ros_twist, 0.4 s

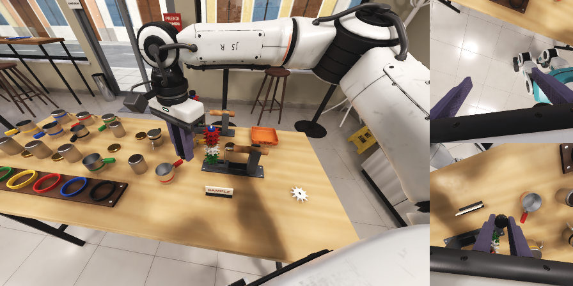R 445 -36 1010, 0 0 -100, 81 59 0, 26. L 255 360 1240, 0 0 -100, 0 -100 0, 128. Base. Head -19 42. Camera 149 -27 1309, 70 -24 -67, -32 -95 0

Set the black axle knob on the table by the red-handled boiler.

right_twist: {linear: {x: -0.008, y: 0.016, z: -0.101}, angular: {x: -0.02, y: -0.01, z: -2.01}}
right_gripper: {position: 0.000}
left_twist: {linear: {x: 0.000, y: 0.000, z: 0.000}, angular: {x: 0.00, y: 0.00, z: 0.00}}
left_gripper: {position: 0.128}
cmd_vel: {linear: {x: 0.000, y: 0.000}, angular: {z: 0.000}}
head: {pan: 0.00, tilt: 0.00}
